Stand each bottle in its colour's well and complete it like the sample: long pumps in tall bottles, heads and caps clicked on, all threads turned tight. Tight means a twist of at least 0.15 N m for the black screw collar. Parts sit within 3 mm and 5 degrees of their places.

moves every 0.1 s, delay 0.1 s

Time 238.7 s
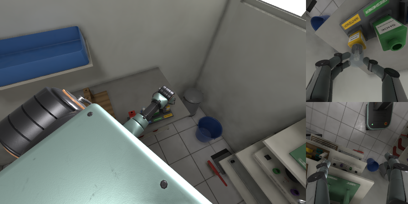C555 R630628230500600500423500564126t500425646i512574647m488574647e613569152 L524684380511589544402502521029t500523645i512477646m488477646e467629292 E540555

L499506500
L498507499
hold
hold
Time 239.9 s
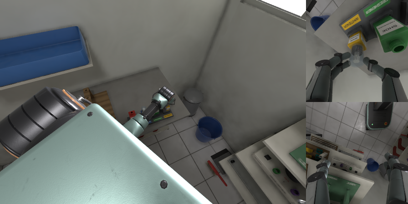C555 R630628230500600500423500564126t500425646i512574647m488574647e613569152 L524685380511589545402502521029t500523645i512477646m488478646e467629292 E540555

Lt500501500i500499500m500499500
L498498499500500500500t500502500i500498500m500498500
L497489494500499500500t500503500i500497500m500497500
L495478490t500504500i500496500m500495500
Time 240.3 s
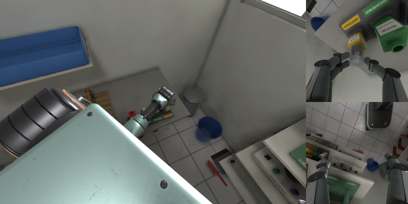C555 R630628230500600500423500564126t500425646i512574647m488574647e613569152 L524685379511589544402502521034t500526645i512475646m488476646e467629292 E540555

L491464489t500504500i500496500
L485455491t500503500m500497500
L478448498
L474448504t500501500m500499500
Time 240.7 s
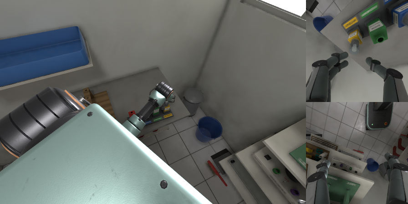C555 R630628230500600500423500564126t500425646i512574647m488574647e613569152 L520669375511589545402502521042t500530645i512471646m488471646e463630289 E540555

L473449507i500499500
L476453507
L481462505
L486472503
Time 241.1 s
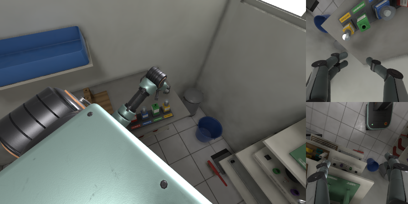C555 R630627229500600500423500564126t500425646i512574647m488574647e613569152 L510649378511589545402502521043t500531645i512470646m488471646e453628297 E540555

L492485500
hold
L498499500
hold
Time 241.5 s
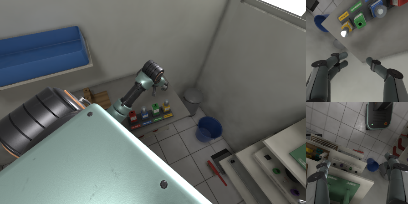C555 R630628230500600500423500564126t500425646i512574647m488574647e613569152 L507644378511589544402502521043t500531645i512470646m488471646e448625302 E540555

hold
B497503501
B492509502
B485516504
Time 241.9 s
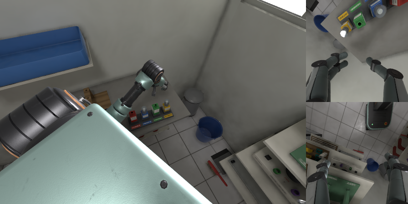C555 R630628230500600500423500564126t500425646i512574647m488574647e613569152 L507644378511589544402502521043t500531645i512470646m488471646e447625302 E540555

B478522505
B472528507
B467534508
B463539509
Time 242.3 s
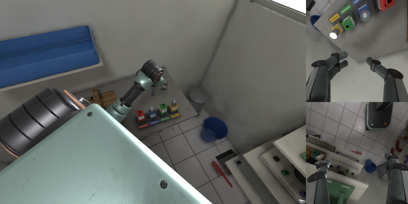C555 R629628230500600500423500564126t500425646i512574647m488574647e615569151 L506644378511589545402502521043t500531645i512470646m488471646e449625303 E540555

B459542510
B454547511
B452549512
B451550512
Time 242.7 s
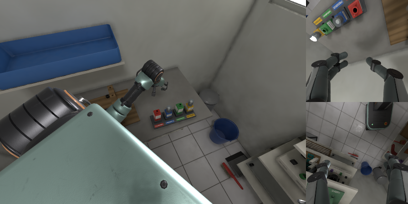C555 R630628229500600500423500564126t500425646i512574647m488574647e616569151 L507644378511589544402502521043t500531645i512470646m488471646e450625303 E540555

B448552513
B449552513
B449553513
B452550512
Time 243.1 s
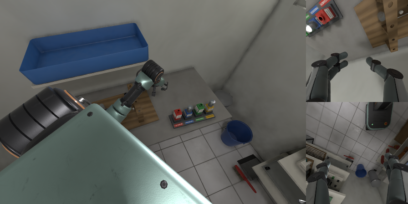C555 R630627230500600500423500564126t500425646i512574647m488574647e617569151 L507644378511589545402502521043t500531645i512470646m488471646e452625303 E540555

B452548512
B456544511
B460541510
B465536509
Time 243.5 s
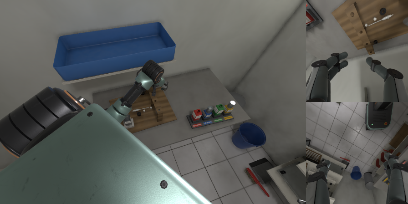C555 R631627229500600500423500564126t500425646i512574647m488574647e614570151 L507644378511589544402502521043t500531645i512470646m488471646e449625302 E540555

B469532508
B474526506
B481520505
B487513503
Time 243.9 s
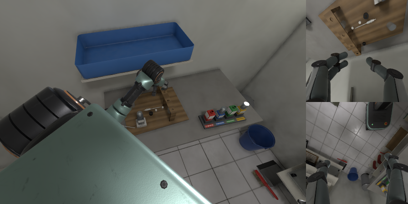C555 R631627229500600500423500564126t500425646i512574647m488574647e616570152 L508644378511589544402502521043t500531645i512470646m488471646e451625303 E540555

B493507502
L503499499
hold
hold
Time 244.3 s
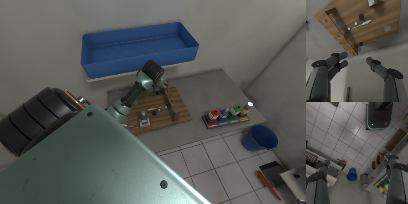C555 R631627230500600500423500564126t500425646i512574647m488574647e614570152 L508644378511589544402502521043t500531645i512470646m488471646e449625303 E540555

hold
hold
hold
R498500499 L498501500
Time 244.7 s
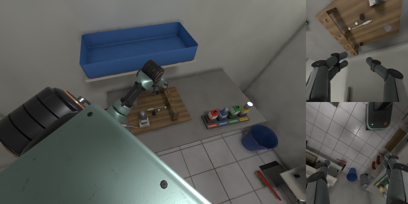C555 R630628230500600500423500564126t500425646i512574647m488574647e613569152 L507644378511589544402502521043t500531645i512470646m488471646e448625302 E540555

R499505499e500508500 L500505500e502506500
R500511499e500512500 L500511499e501513501
R499517499e501518500 L500517499e501519501
R499522499e499526501 L499522500e500522500
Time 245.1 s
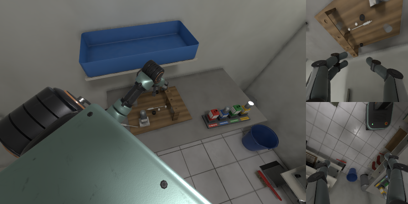C555 R630628230500600500423500564126t500425646i512574647m488574647e613569152 L507644378511589544402502521043t500531645i512470646m488471646e448624302 E540555

R498526499e497532501 L498526500e500523498
R498525499e498531501 L498526500e500522498
R499521499e499526501 L499522499e501521499
R499521499e499524500 L499521499e501522500
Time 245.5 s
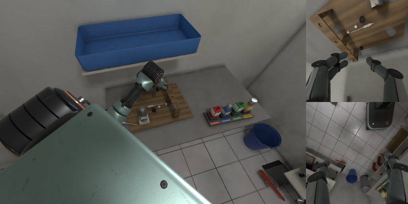C555 R630629230500600500423500564126t500425646i512574647m488574647e613572152 L507645378511589544402502521043t500531645i512470646m488471646e448626302 E540555

R499520499e500523500 L499521499e500522500
R499521499e500524500 L499522500e500522500
R499519499e500521500 L499520500e501521501
R498520499e500522500 L499520500e501521501
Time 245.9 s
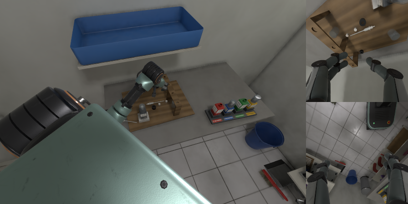C555 R630629230500600500423500564126t500425646i512574647m488574647e613571152 L507646378511589544402502521043t500531645i512470646m488471646e448625302 E540555

R498520499e500523500 L499520500e500521501
R499521499e500524500 L499520500e500521500
R499519499e500522500 L498520499e500521500
R499520499e500523500 L499521499e500522500
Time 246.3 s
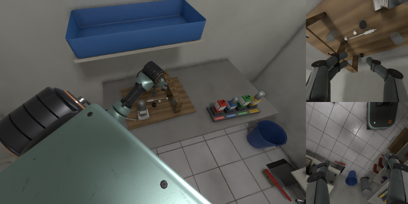C555 R630629230500600500423500564126t500425646i512574647m488574647e613572152 L507646378511589544402502521043t500531645i512470646m488471646e448626302 E540555

R499520499e500522500 L499520499e501522501
R499520499e500523500 L499520500e501522501
R499521499e500523500 L499521500e500522501
R498518499e501518500 L499518500e501521502
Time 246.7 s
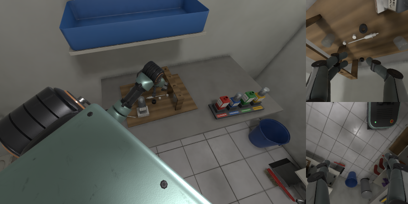C555 R630629230500600500423500564126t500425646i512574647m488574647e613571152 L507645378511589545402502521043t500531645i512470646m488471646e448624302 E540555

R498512499e502510500 L499512500e501518503
R499506499e502506500 L499506499e501511502
hold
R499499499 L499500500
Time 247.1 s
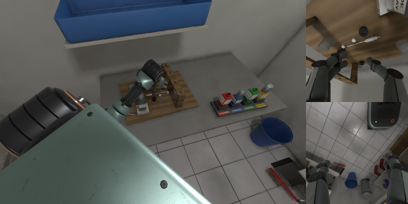C555 R630627230500600500423500564126t500425646i512574647m488574647e613569152 L507644378511589544402502521043t500531645i512470646m488471646e448625303 E540555

hold
hold
L498500500500499499500
L496500500497496494500t500491500i500509500m500509500
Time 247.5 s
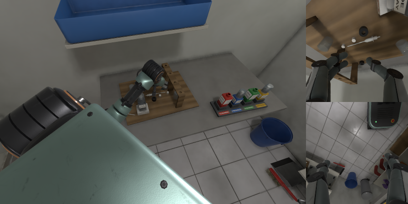C555 R630628230500600500423500564126t500425646i512574647m488574647e613570152 L507644378511589545402502521043t500531645i512470646m488471646e448625303 E540555

L493501501494492487500t500489500i500511500m500511500
L488502503491486480500t500489500i500512500m500511500
L484503503487481475500t500497500i500502500m500502500
L481502503484478472500t500492497i500506498m500506498
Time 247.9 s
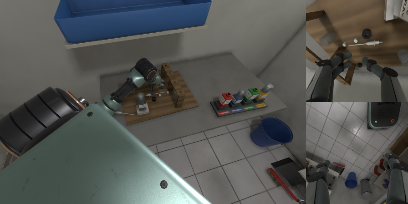C555 R630628230500600500423500564126t500425646i512574647m488574647e613570152 L505645379521589540402519509024t500521645i512480646m488480646e436621307 E540555

L479502503482476471500t500499500i500501500m500501500
L479503503482476472500t500493498i500506499m500506499
L480505503482478473500t500501502i500501501m500500501
L482507502482479475500t500497500i500503500m500502500
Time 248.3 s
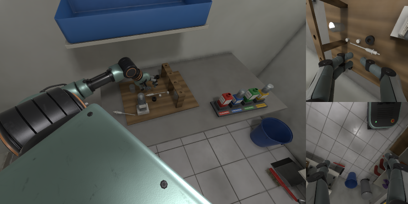C555 R631627230500600500423500564126t500425646i512574647m488574647e614570152 L498646380546584529424554465013t500515644i512484646m488484646e409599315 E540555

L482508502481480476500t500503501i500499501m500499501
L484509502482483478500
L485509502485486482500
L486510499487488484500
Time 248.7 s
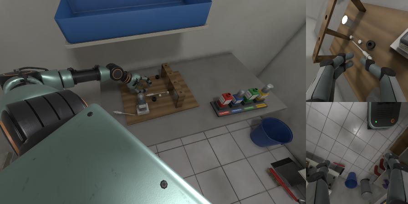C555 R631628230500600500423500564126t500425646i512574647m488574647e614570152 L491650381565572524457561433016t500517645i512484647m488484646e398579318 E540555

L487510497488490486500
L487511495487490486500
L487512494487489486500
L487518492483487482500
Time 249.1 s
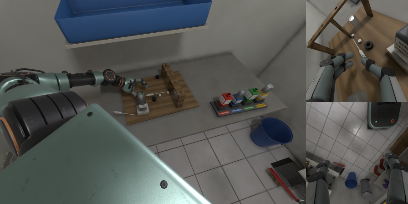C555 R631628230500600500423500564126t500425646i512574647m488574647e614570152 L487654380574564523477555420016t500517645i512484647m488484647e396578316 E540555

L490522492480486479500
L497517495485489483500
L502511497491493490500
L504505499
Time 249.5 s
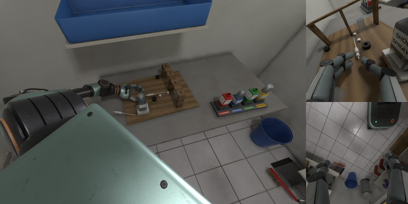C555 R631627230500600500423500564126t500425646i512574647m488574647e614570152 L483662378585548524506535407017t500517645i512484647m488484647e398591307 E540555

hold
hold
hold
hold
hold
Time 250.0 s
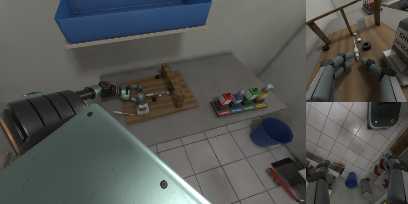C555 R631628230500600500423500564126t500425646i512574647m488574647e614570152 L484663378585547524508533406017t500517645i512484647m488484647e399594305 E540555

L500499498
hold
hold
L500499499
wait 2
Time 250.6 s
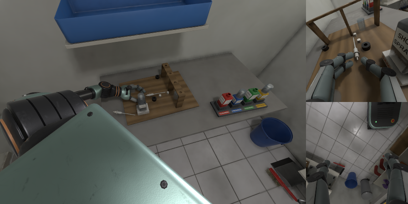C555 R631628230500600500423500564126t500425646i512574647m488574647e614570152 L484663377585547524508534406017t500517645i512484647m488484647e399594305 E540555

L504502501499500500500
L509505502
L513506503
L514506503
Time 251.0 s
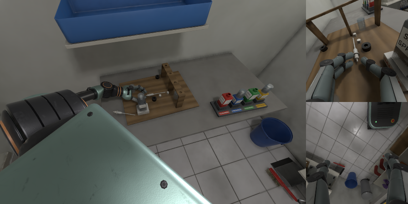C555 R631628230500600500423500564126t500425646i512574647m488574647e614570152 L487664378585547523508533406017t500517645i512484647m488484647e401597305 E540555

L512505502
L508504501
L504502501
hold
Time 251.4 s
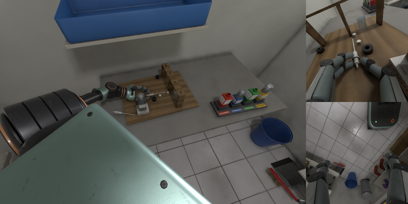C555 R631628230500600500423500564126t500425646i512574647m488574647e614570152 L491667379585547523508533406017t500517645i512484647m488484647e406604304 E540555

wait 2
Lt500497501i500497500m500507498
hold
Lt500496501i500496500m500507498
Lt500495500i500496500m500506498
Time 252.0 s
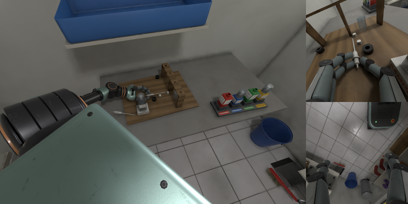C555 R631628230500600500423500564126t500425646i512574647m488574647e614570152 L492667379585547524508533406013t500516646i512482647m488488645e406604304 E540555

Lt500495499i500496500m500506497
Lt500493498m500506497
Lt500492497
Lt500491497
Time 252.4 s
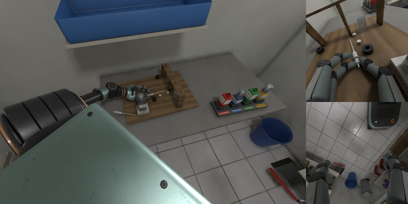C555 R631628230500600500423500564126t500425646i512574647m488574647e614570152 L492667379585547524508533406012t500513646i512478647m488491644e406604304 E540555

Lt500491496
Lt500491496
hold
hold
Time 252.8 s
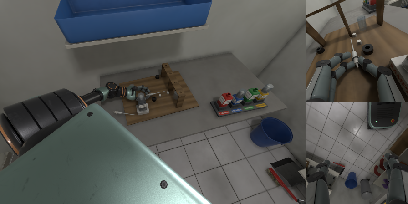C555 R631628230500600500423500564126t500425646i512574647m488574647e614570152 L492667379585547524508533406010t500510645i512477647m488489645e406604304 E540555

L500487499503505499500
L502473497507512498500
L506459492515524496500
L511450487523535494500
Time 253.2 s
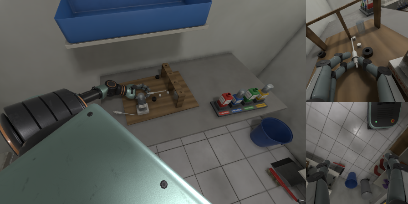C555 R631628230500600500423500564126t500425646i512574647m488574647e614570152 L492662379587545519501537407010t500510645i512477647m488488645e405601306 E540555

L518447484529541493500
L526450481531540493500
L536457481532536494500
L546465482532531496500
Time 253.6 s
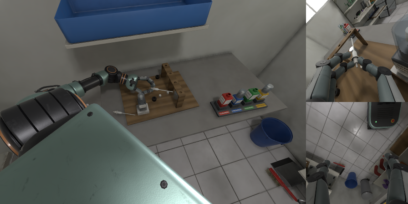C555 R631627230500600500423500564126t500425646i512574647m488574647e614570152 L500641372592537486463569438010t500510645i512477647m488488645e407597314 E540555

L552472485532525497500
L555477487531520498500
L558479488532518499500
L559481489532516499500
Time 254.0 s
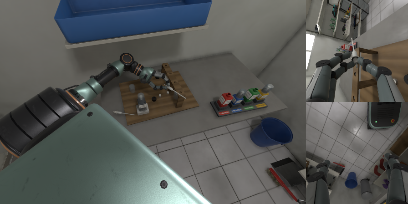C555 R631628230500600500423500564126t500425646i512574647m488574647e613570152 L520629365585544470452587492010t500510645i512477647m488488645e423607319 E540555

L558482491532516500500
L559482491532516500500
L558482493531516501500
L557481493530517501500
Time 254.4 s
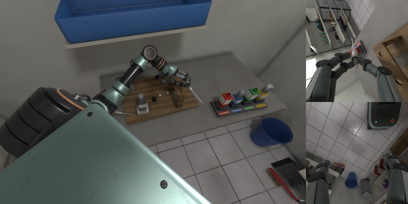C555 R630628229500600500423500564126t500425646i512574647m488574647e613570152 L545622362578557474457579543010t500510645i512477647m488488645e451616320 E540555

L556479495530519502500
L556478497531521504500
L554478499529522505500
L552477500529523506500
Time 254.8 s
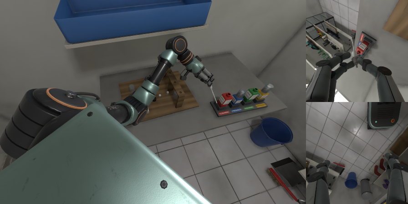C555 R630628230500600500423500564126t500425646i512574647m488574647e613570152 L569615360570569481473551582010t500510645i512477647m488488645e484613318 E540555

L549478502528524508500
L548479502529526510500
L544484502528526511500
L536491502526524511500
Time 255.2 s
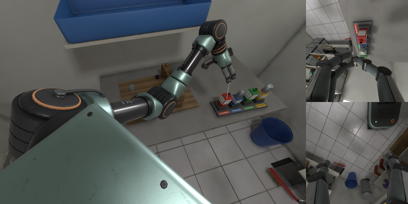C555 R630628230500600500423500564126t500425646i512574647m488574647e613570152 L590606361555582488503512599010t500510645i512477647m488488645e509595317 E540555

L523499501520519509500
L512504501514513507500
L503505501507506504500
L499501501503501501500
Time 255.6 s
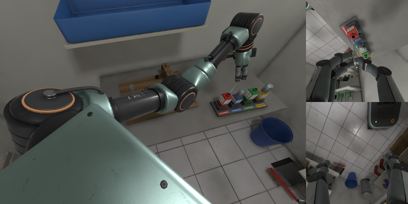C555 R630628230500600500423500564126t500425646i512574647m488574647e613570152 L601605361542591499530487595010t500510645i512477647m488488645e520581315 E540555

hold
hold
hold
hold
L498499500
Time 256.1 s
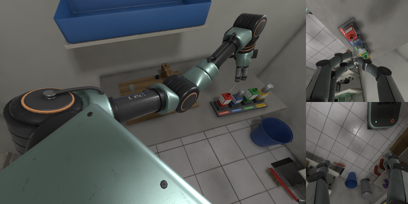C555 R630628230500600500423500564126t500425646i512574647m488574647e613570152 L602606362540591502533484593010t500510645i512477647m488488645e520581314 E540555

L498499501
hold
L498499500
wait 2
L498500499500500499500
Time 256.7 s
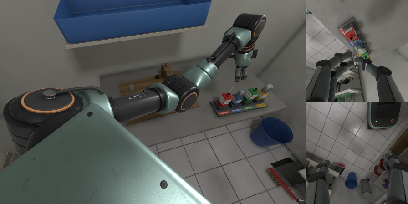C555 R630628230500600500423500564126t500425646i512574647m488574647e613570152 L602606362540591502533484593010t500510645i512477647m488488645e520581314 E540555

L499501497500500497500
L500502497500500497500
L499503498
L498504499
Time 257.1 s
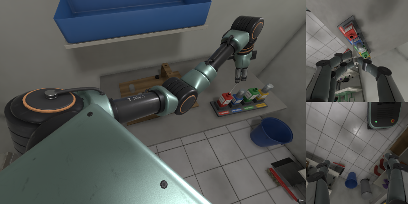C555 R630628230500600500423500564126t500425646i512574647m488574647e613570152 L602607361543590502532483593010t500510645i512477647m488488645e520583313 E540555

L498505499
L499505500
L499503500
L498501500
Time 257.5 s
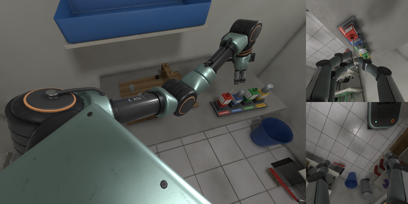C555 R630628230500600500423500564126t500425646i512574647m488574647e613570152 L602609361543590502532483593010t500510645i512477647m488488645e519584313 E540555

hold
hold
L499504500
L499510500
